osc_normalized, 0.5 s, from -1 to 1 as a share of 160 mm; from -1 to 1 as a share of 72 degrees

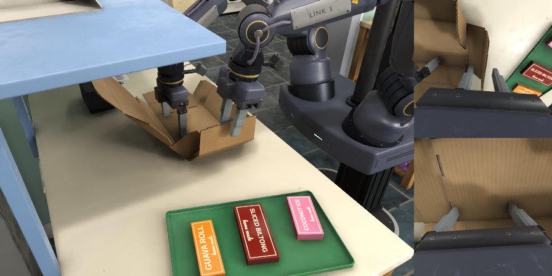R 592 -82 15, 1 0 -100, -8 100 0, 109. L 529 144 120, 18 -6 -98, -6 100 -7, 40. Base. Camera 830 719 542, -32 -75 -58, -92 40 -1

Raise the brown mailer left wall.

[-0.030, -0.006, 0.237, 0.037, 0.034, -0.306, -0.20, 0.010, 0.265, -0.021, -0.010, 0.003, -0.113, 1.00, 0.000, 0.000, 0.000]
